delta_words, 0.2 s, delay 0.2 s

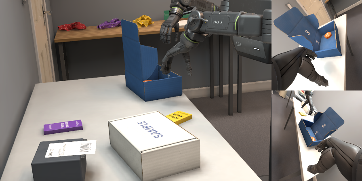R 143 317 1772, -5 100 -7, -59 -9 -80, 53, tips 12 7 104, 18 72 105, 3 73 105, -10 73 102, -23 72 91. L 126 352 1345, 0 100 1, 82 0 -57, 74, tips 12 4 105, 18 -83 105, 3 -83 105, -11 -83 102, -23 -83 88. Base. Camera 1270, -2 29 96, 100 7 0

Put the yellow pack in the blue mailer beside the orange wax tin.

R right 0 tipaway 0t500500500i500500500m500500500r500500500l500500500 L left 24 down 3 near 143 cw 12 open 1t500500500i500500500m500500500r500501501l500500500 B500500500
